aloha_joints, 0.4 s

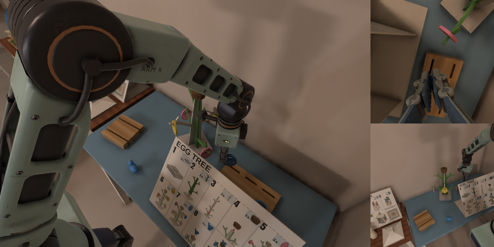R joints 6 30 0 102 -3 46 -128, 528 -62 190, 3 -3 -100, 83 56 1, 5. Torso joints 410. Base. Camera 189 -236 780, 45 47 -76, 73 -68 1
[0.109, 0.525, 0.003, 1.783, -0.044, 0.800, -2.240, 0.04, 0.410, 0.000, 0.000, 0.000]

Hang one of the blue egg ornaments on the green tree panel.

[0.147, 0.408, 0.138, 1.806, -0.083, 0.914, -2.571, 0.00, 0.410, 0.000, 0.000, 0.000]
